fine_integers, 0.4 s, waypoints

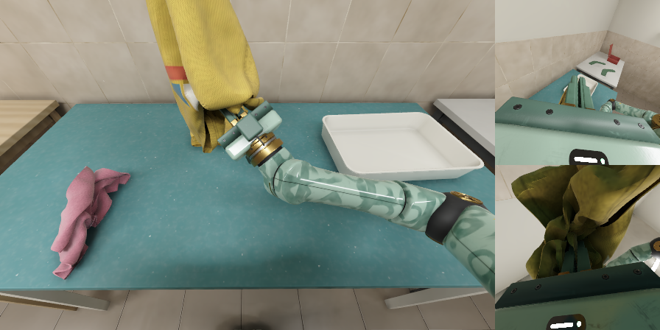R 526 56 307, 61 64 47, -49 77 -40, 3. L 522 110 612, 48 -86 -19, -87 -49 -1, 2. Base. Head 0 49. Camera 187 0 491, 66 0 -75, 0 -100 0
52616,5638,30706,-6459,8693,3020,275,52189,10992,61214,17423,-10331,14472,214,0,0,0,-7,8508

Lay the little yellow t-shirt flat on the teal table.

52436,6944,33349,-8212,6989,1865,0,49024,17334,56708,17477,-10693,14084,323,-4,-21,0,-19,8513
